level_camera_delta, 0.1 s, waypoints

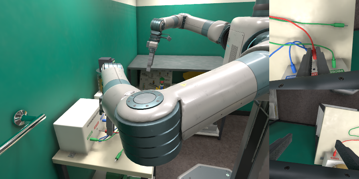R 92 307 1042, -17 99 3, -20 0 -98, 128. L -112 439 549, -12 99 3, -20 0 -98, 12. Camera 490, -1 41 91, 100 3 0

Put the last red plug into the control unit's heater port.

R500500500 L495500511500500500488
